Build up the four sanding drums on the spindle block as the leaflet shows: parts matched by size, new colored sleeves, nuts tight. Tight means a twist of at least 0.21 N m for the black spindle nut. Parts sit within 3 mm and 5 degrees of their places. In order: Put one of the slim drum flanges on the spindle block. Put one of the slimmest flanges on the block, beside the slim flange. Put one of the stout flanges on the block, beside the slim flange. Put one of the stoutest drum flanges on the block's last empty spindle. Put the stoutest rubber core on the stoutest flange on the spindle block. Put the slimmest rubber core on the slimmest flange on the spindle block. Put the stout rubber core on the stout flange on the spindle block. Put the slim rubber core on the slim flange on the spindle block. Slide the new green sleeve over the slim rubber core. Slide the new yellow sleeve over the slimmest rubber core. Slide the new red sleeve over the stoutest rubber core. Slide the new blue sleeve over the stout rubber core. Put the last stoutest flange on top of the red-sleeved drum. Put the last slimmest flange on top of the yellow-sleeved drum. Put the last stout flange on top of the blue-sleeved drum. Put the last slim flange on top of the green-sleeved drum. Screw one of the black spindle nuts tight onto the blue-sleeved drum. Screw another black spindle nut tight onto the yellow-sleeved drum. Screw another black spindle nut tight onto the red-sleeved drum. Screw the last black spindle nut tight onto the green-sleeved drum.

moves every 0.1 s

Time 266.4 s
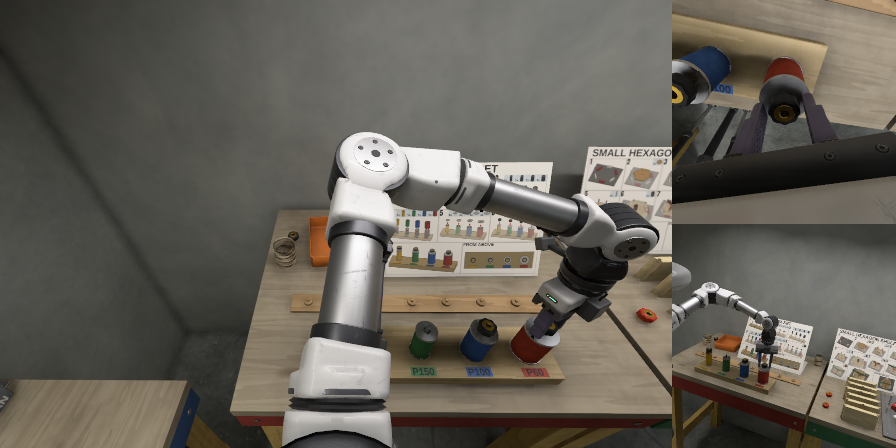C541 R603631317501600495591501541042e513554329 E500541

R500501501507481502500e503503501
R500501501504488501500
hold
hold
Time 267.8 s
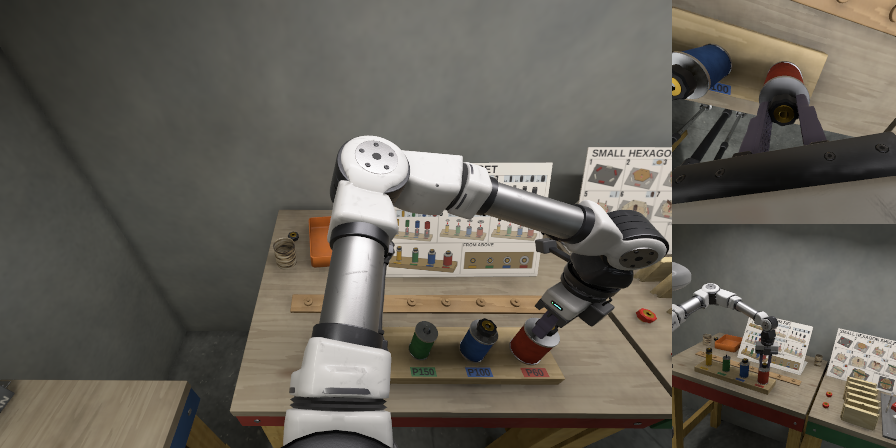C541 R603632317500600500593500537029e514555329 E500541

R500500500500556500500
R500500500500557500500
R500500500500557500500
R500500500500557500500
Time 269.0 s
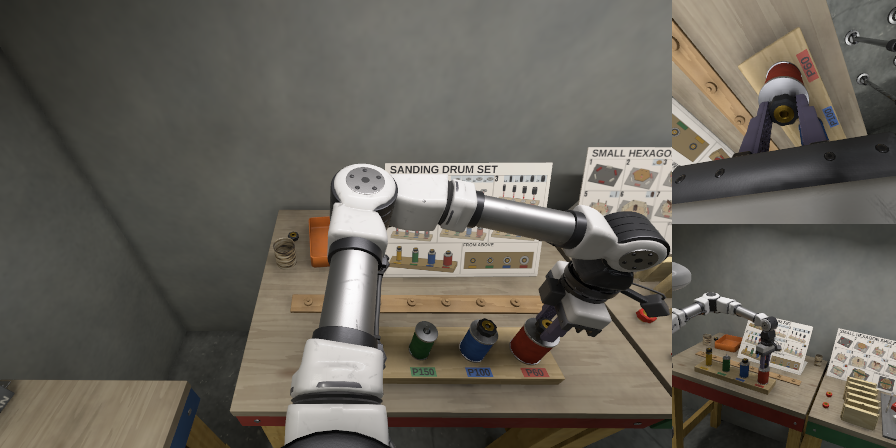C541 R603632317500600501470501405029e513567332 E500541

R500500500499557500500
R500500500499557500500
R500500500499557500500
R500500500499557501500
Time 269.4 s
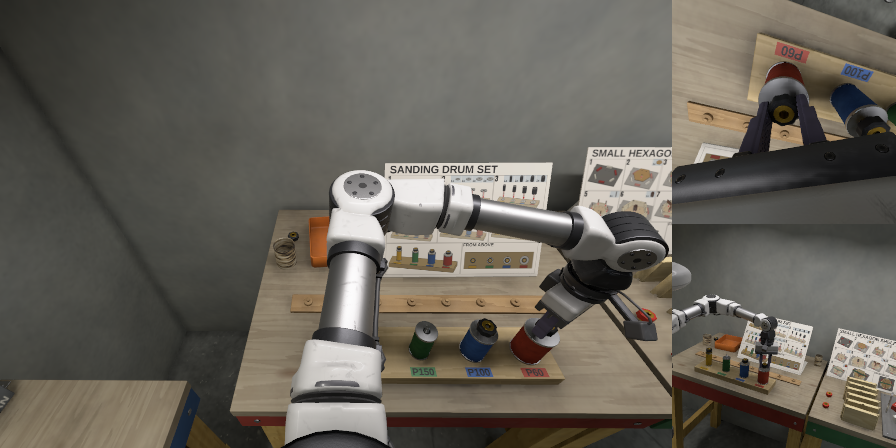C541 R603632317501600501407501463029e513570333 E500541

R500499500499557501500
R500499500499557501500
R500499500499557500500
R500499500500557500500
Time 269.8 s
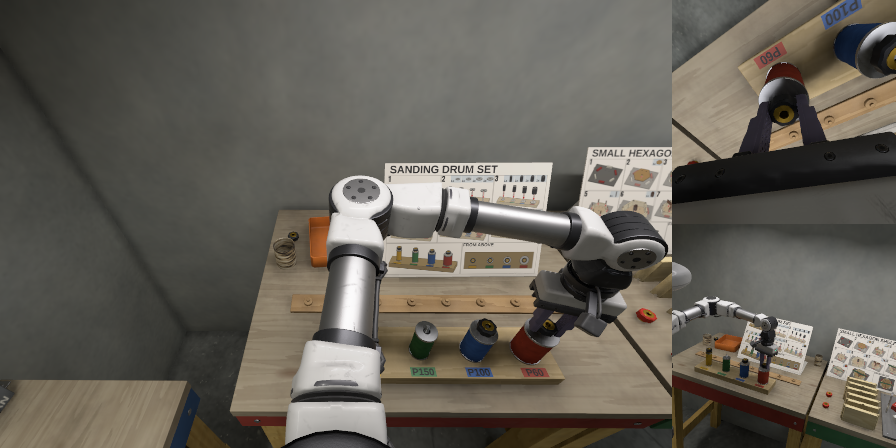C541 R603632317501600500405500531029e513572333 E500541

R500499500500557500500
R500499500500557500500
R500499500500557500500
R500499500500546500500
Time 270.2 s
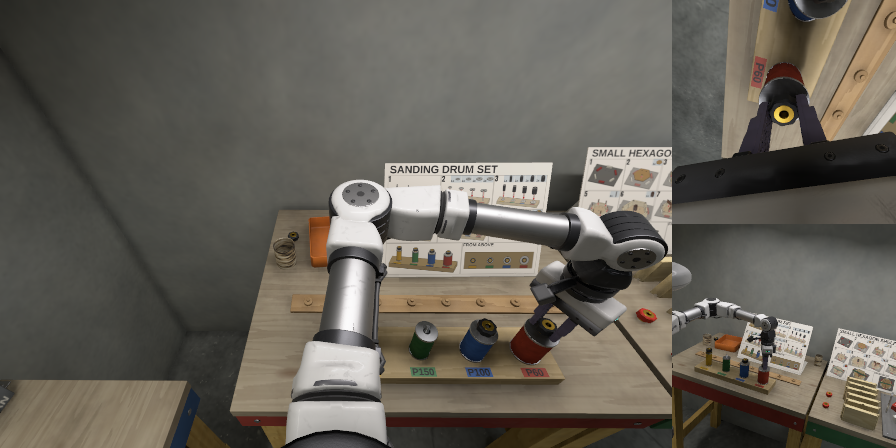C541 R603632317500600500463500593029e513574333 E500541

R500499500500525500500
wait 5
R500498500
hold
hold
R500498500500500500513
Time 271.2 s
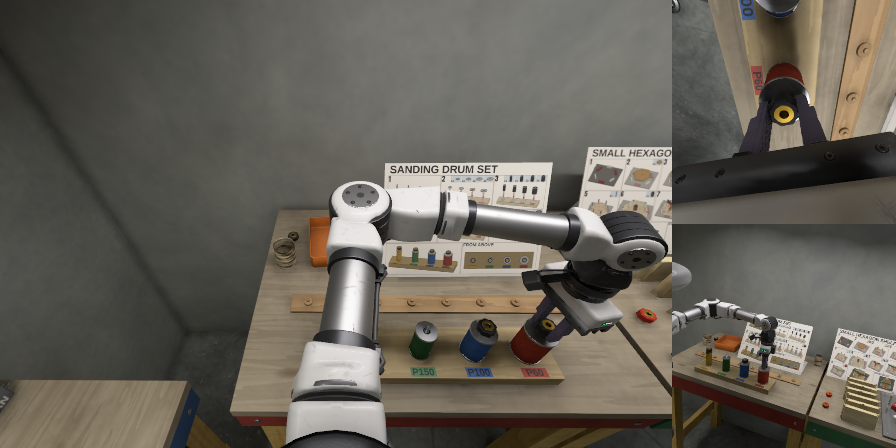C541 R603632317500600500485500599029e513574333 E500541

hold
hold
hold
hold
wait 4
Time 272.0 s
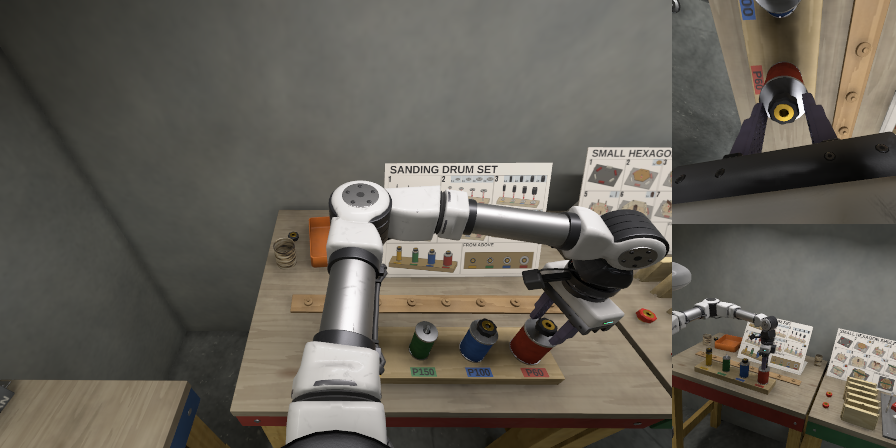C541 R603631317501600500485500599042e513574333 E500541

hold
R500501500500488500500
R500500500500467500500
R500500500500451501500
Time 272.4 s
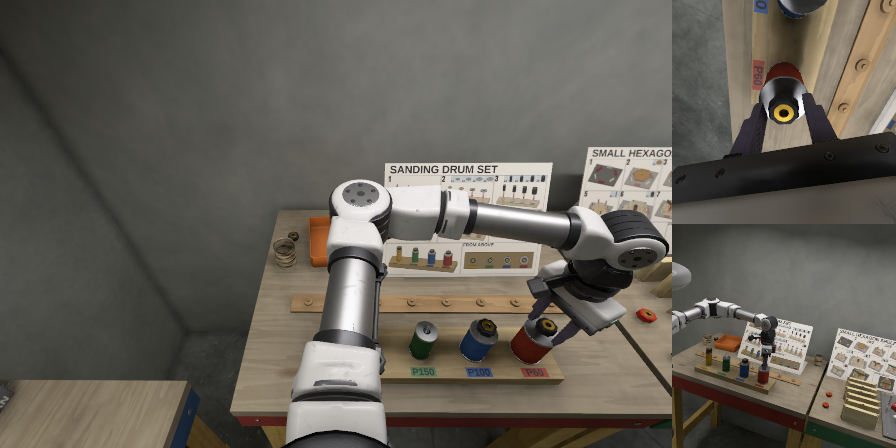C541 R603631317501600500466500594042e513574333 E500541

R499500500500444501500
R500500499500443500500e499499500
R500500500500443500500
R500500500500444500500
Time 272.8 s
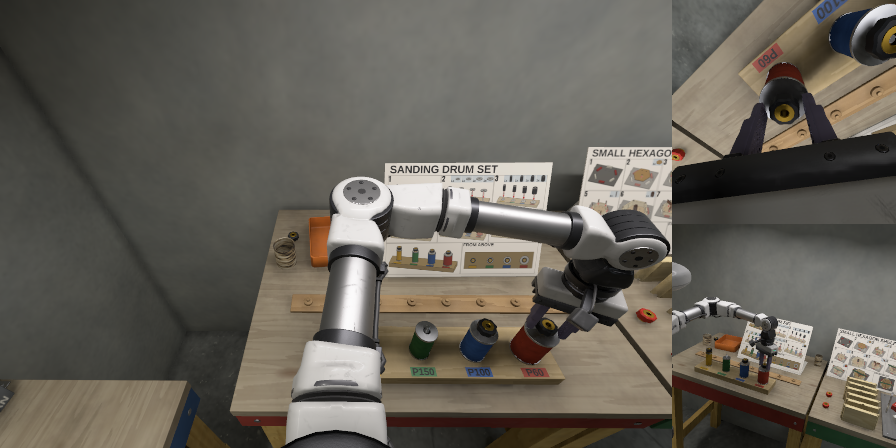C541 R603631317500600500410500543042e513572333 E500541

R500500500500443500500
R500500500500443500500
R500500500500443500500
R500500500500443500500
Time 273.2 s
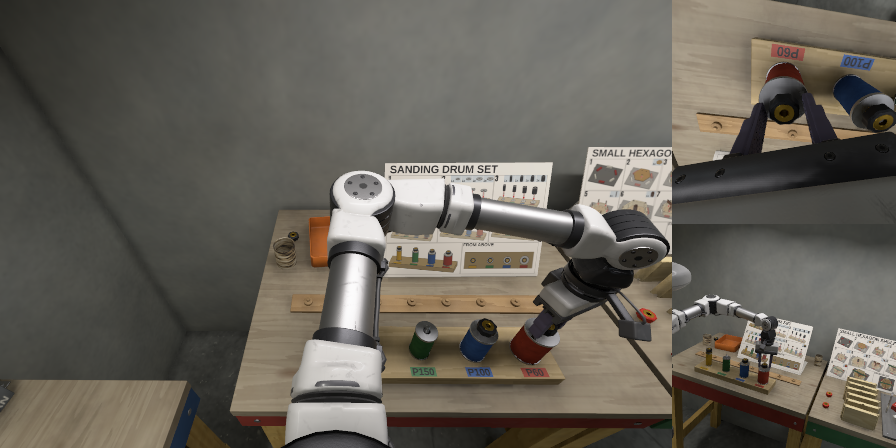C541 R603631317500600500409500458042e513570333 E500541

R500500500500443500500
R500500500500444500500
R500500500500444500500
R500500500500443500500e501495499
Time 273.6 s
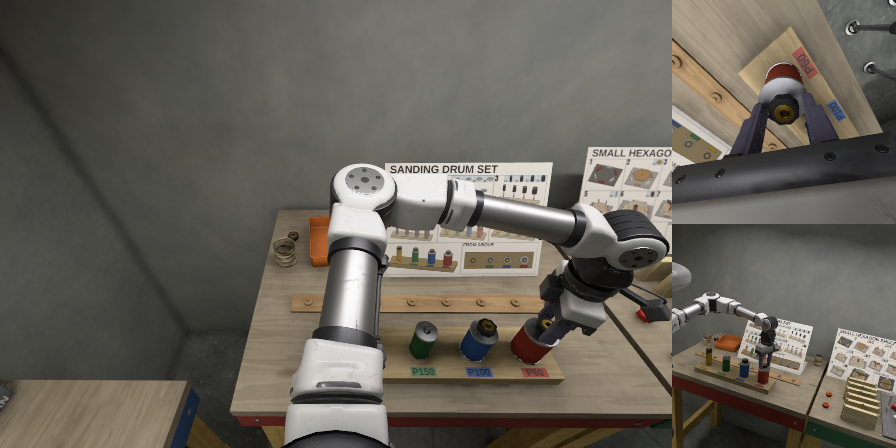C541 R603631317500600500465500406042e513566332 E500541

R500500500500443500500
R500500500500443501500
R499500500500443501500
R500500500501443500500
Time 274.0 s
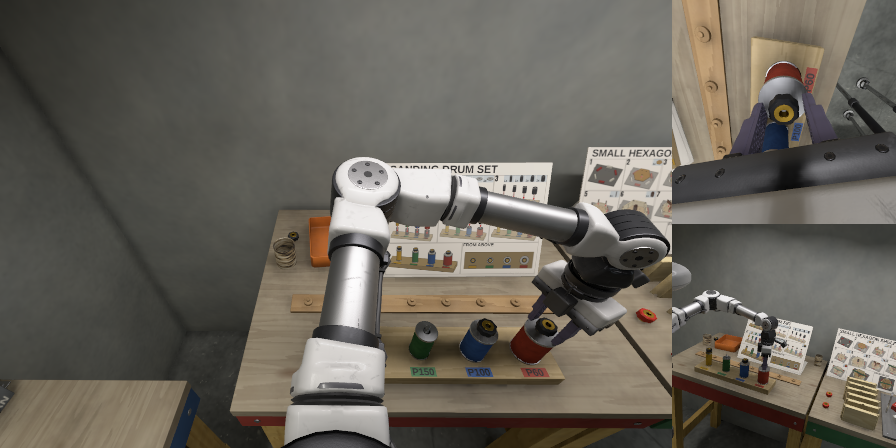C541 R603631317500600500533500406042e513564332 E500541

R500500500501443500500
R500500499500444500500e501493498
R500500500500444500500
R500500500500443500500
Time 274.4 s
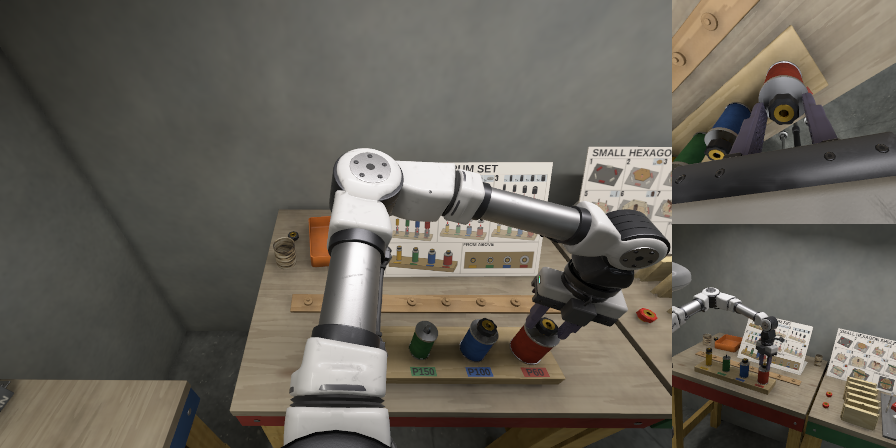C541 R603631317500600500590500456042e513560331 E500541

R500500500500443500500
R500500500500443501500
R500500499500443501500
R500499500500443500500e502488496
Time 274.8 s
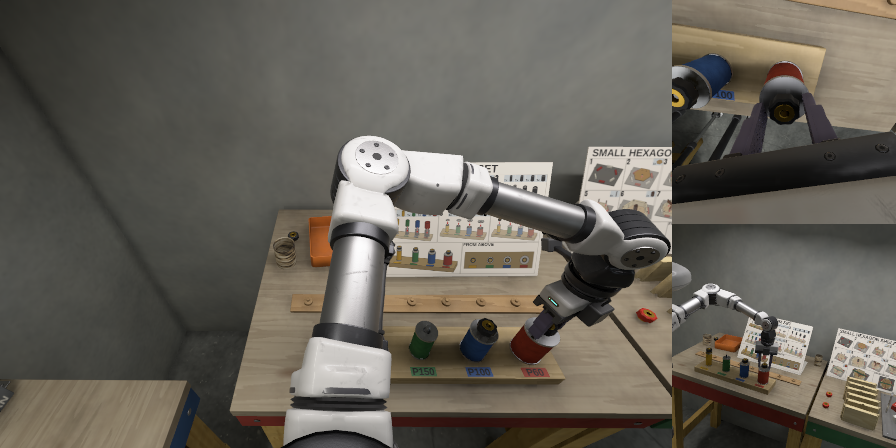C541 R602631317500600500591501542042e514555329 E500541

R500500500501443500500
R500500500501455500500
R500500499500476500500
hold
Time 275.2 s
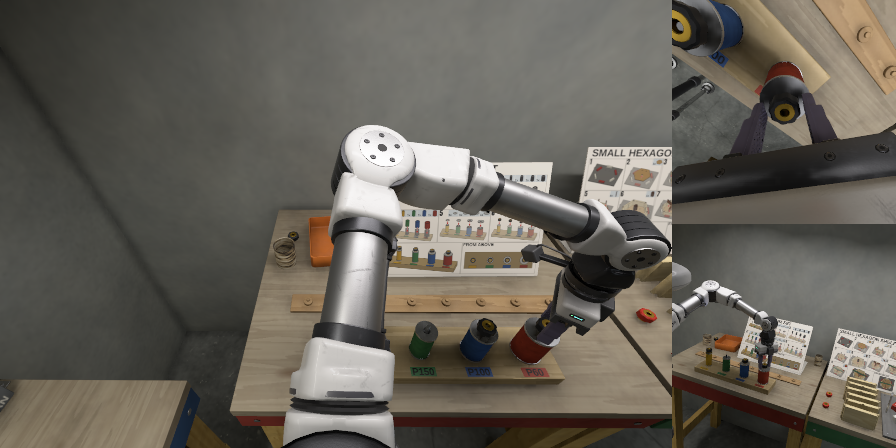C541 R603631317500600500559500581042e515551328 E500541

hold
hold
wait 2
R500501500
hold
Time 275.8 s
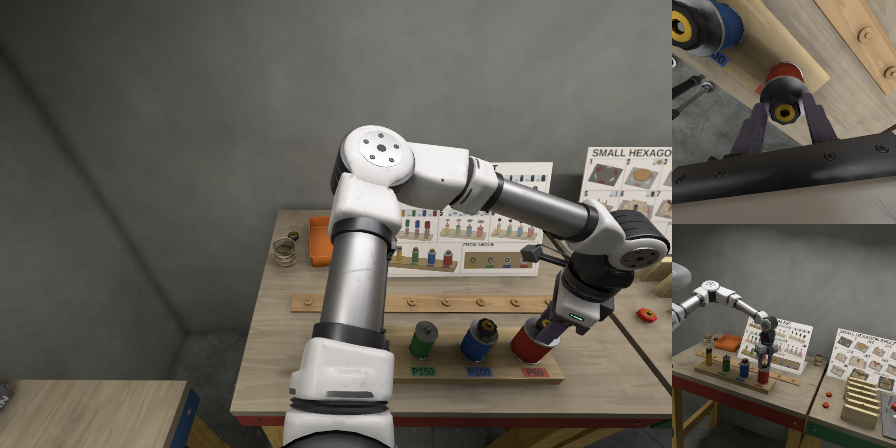C541 R603631317500600500559500581042e514551328 E500541

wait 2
R500500500500500500460
R500500500500500500460
R500500500500500500460
hold
R500500500500500500468
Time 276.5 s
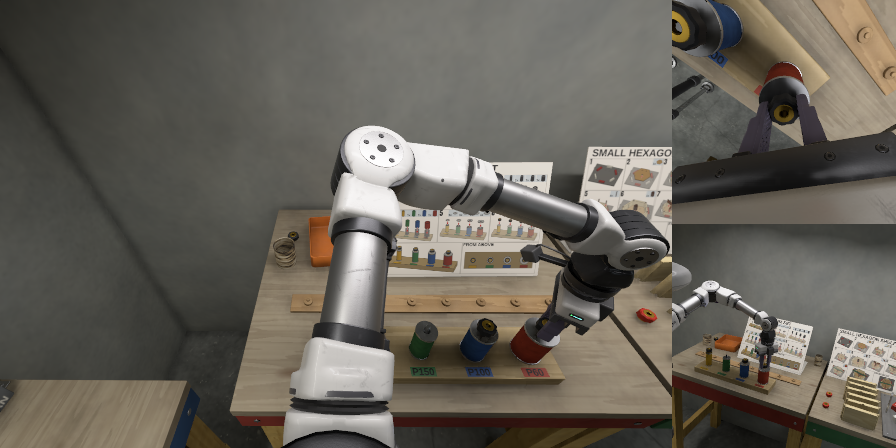C541 R603631317500600500559500581029e514551328 E500541

hold
R500500499500512500500
R500500499500533500500
R500500499500549500500
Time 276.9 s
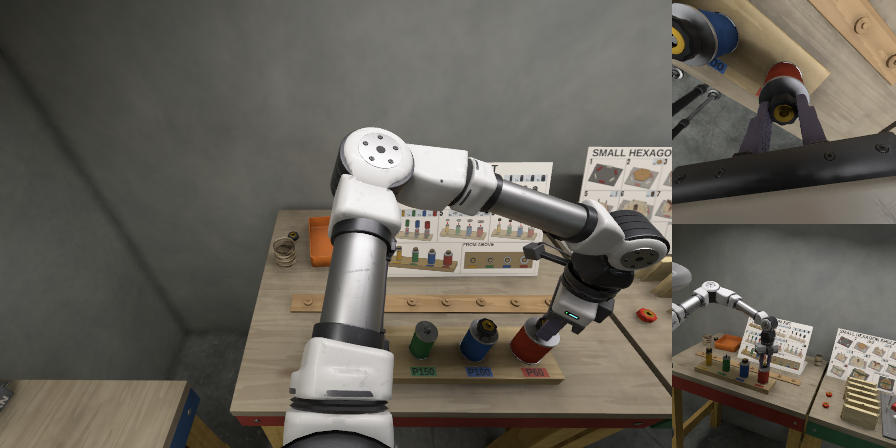C541 R603631317500600500567500574029e514552328 E500541

R500500499500556500500
R500500500500557500500
R500500500500558500500
R500500500500557500500
